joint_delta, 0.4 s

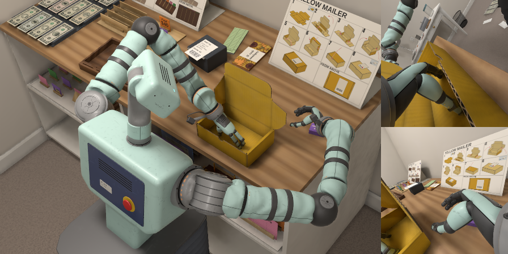R joints 57 61 -39 83 141 -57 25, 590 -171 920, -30 81 -51, 94 33 -2, 45, tips 13 11 104, 18 68 105, 4 68 105. L joints 124 39 -130 112 -13 -6 105, 454 2 813, 21 -2 -98, 0 100 -2, 81, tips 12 8 104, 18 -86 105, 3 -85 105. Torso joints 173. Base. Camera -508 -832 2230, 47 50 -72, 67 -74 -8

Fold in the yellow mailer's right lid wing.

R471540476652404622572501t500499500i500501500m500501500 L496491494493499503498484t500492502i500505501m500503500 B500500500
